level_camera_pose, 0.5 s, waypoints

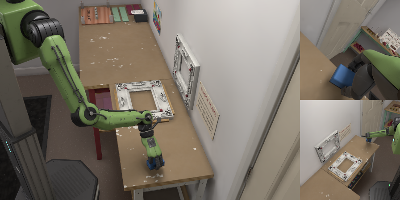R 60 1096 854, 2 100 -8, 41 -8 -91, 38, tips 17 19 124, 25 72 125, 9 73 125, -11 43 56. Base. Camera 1171, 2 64 77, 100 -3 0
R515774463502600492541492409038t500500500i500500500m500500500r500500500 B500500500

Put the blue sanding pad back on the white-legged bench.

R517788462497600499540500408023t505547479i496474491m497477490r500499500
